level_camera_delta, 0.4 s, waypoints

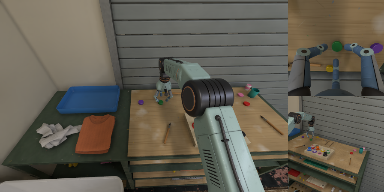R 122 558 570, 1 100 0, -89 1 46, 50, tips 0 -33 146, 28 17 146, -28 16 146. Base. Camera 621, 0 69 73, 100 0 0

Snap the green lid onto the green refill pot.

R497512502500500500499t500500500i500500500m500500500 B500500500
